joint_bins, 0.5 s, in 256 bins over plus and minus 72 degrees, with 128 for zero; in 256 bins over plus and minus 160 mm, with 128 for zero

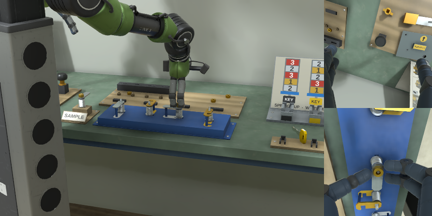R joints 3 -29 102 27 -46 132, 294 -202 56, -7 -4 -100, -85 -51 8, 18, tips 0 -18 129, 12 17 131, -12 17 131. L joints 14 -30 130 -31 -110 -77, 243 296 216, 8 -12 -99, -57 81 -15, 126, tips 0 75 145, 12 -74 147, -12 -74 147. Torso joints 833. Base. Camera -737 -1037 552, 70 62 -35, 65 -76 -1

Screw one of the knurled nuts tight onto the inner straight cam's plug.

133 141 120 130 63 40 36 128 128 128 128 128 128 128 128 128 128 128 128 128 128 128 255 128 128 128 128 128 128 128 128 128 128 128 128 128
